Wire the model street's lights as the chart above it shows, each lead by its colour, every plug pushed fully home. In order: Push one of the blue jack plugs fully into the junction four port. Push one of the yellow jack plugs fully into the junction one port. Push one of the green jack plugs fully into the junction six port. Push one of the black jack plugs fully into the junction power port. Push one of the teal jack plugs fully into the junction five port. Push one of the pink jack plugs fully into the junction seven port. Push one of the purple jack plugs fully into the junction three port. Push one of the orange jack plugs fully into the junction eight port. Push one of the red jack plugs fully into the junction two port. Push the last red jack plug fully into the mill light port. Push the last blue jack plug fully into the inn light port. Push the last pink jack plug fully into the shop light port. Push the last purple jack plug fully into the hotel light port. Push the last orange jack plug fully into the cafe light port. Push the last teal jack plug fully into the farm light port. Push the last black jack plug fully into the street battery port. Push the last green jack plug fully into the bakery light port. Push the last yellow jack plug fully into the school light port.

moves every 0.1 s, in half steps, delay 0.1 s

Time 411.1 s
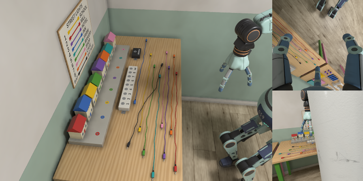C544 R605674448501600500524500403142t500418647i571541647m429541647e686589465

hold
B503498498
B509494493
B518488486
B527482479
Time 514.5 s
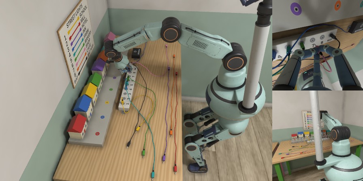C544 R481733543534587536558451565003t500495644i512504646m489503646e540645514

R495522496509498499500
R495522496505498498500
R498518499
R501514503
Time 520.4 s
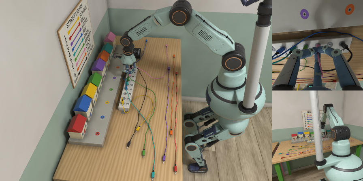C544 R483739545500600500567500574000t500493644i508502644m493504644e552628524

R500496500t500486502i511509502m488507502
Rt500485503i512509503m487508503
Rt500492502m491506503
Rt500498501i504502501m497502501
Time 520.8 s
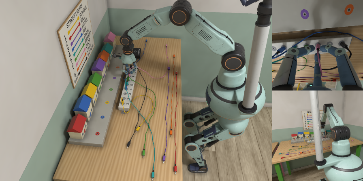C544 R483738545500600500567500574022t500480646i516509646m484509646e552627524

hold
R500496500i499500500
R501480498
R504462500
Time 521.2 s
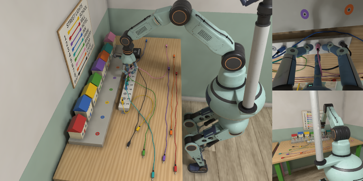C544 R483738545500600500567500574029t500478647i520511647m480511647e552627524

R514444502503496499500
R527436502504488495500
R533448503505474489500
R537468504507460483500
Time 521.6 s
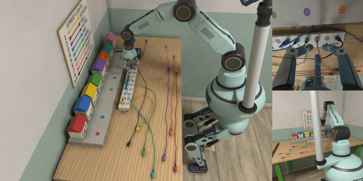C544 R486727545501600502564498577029t500478647i519511647m480511647e557620523

R537484504508456481500
R538492503508454480500
R536496502508454480500
R536498502507454479500
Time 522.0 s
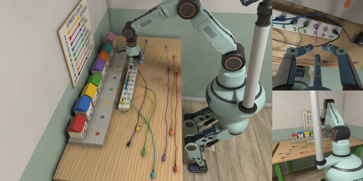C544 R495722546513599509535487593029t500478647i519511647m480511647e560617521

R533502503504456480500
R532504502504454480500
R530502501503456477500
R530502501503456477500
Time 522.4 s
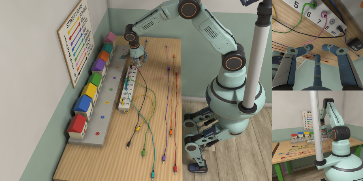C544 R503722547522596519498481598029t500478647i519511647m480511647e561616518

R529504503503454477500
R530502501501454477500
R528502501501456477500
R527504502501458477500
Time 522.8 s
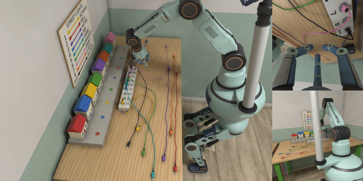C544 R510722548530591530461484590029t500478647i519511647m480511647e561615516

R527504502499458476500
R528502501499458476500
R528502501499456476500
R528502501499458476500
